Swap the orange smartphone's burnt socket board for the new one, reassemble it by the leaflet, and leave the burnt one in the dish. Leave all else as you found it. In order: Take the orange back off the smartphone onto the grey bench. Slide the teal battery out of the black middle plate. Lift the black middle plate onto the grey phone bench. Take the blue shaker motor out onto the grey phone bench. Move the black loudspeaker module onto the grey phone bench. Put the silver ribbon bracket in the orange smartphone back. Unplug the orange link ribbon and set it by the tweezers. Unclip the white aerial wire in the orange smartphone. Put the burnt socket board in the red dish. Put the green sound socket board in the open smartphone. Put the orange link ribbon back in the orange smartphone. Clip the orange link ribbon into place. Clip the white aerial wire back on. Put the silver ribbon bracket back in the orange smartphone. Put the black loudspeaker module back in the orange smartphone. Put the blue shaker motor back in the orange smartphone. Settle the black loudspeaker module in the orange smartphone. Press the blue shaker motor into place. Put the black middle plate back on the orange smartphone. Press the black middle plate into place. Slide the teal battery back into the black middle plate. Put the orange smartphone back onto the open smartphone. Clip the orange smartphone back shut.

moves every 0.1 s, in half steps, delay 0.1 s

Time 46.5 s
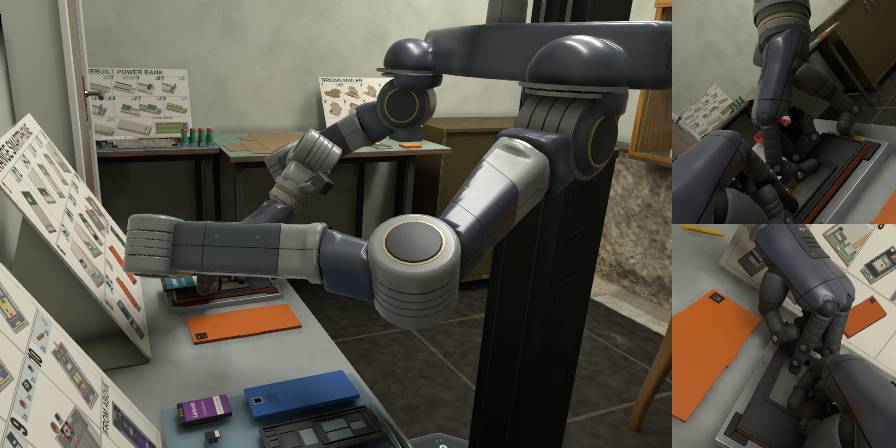C516 R471589460505599487407500464024t516520606i517574608m506543575r490540566l478539560e478558552 L455586450502590544493544411000t521456581i517449625m506456575r490460566l478461560e521550383

R498500501
Rt500503500i500496500 Li501505498
Rt501504500i501495500
hold
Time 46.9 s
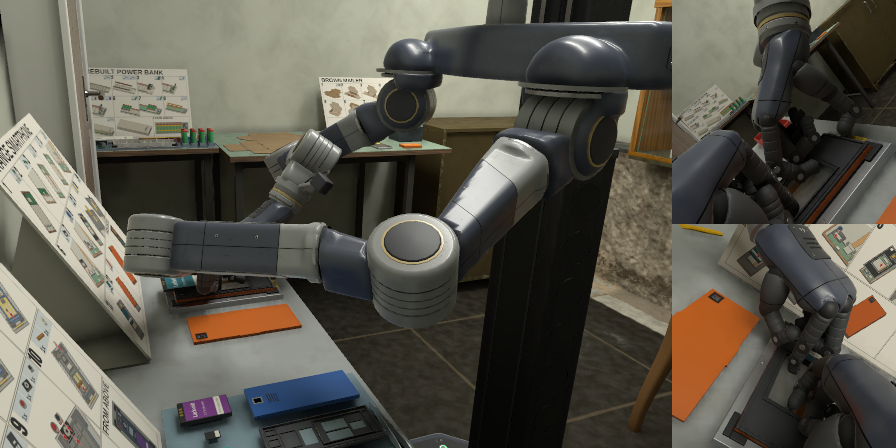C516 R471589460505599487407500464022t516521606i517572608m506543575r490540566l478539560e478558552 L455586451502590544493544411000t521456581i517452624m506456575r490460566l478461560e520550383

Ri501495500 L503538501
Rt500499500i500498499 Li500503499
Rt500502499i500496498m500500498r500500498l501500498
Rm500500497r500500497
Rt500504499i500496499m500500497l501500497
Rm500500497r500500497
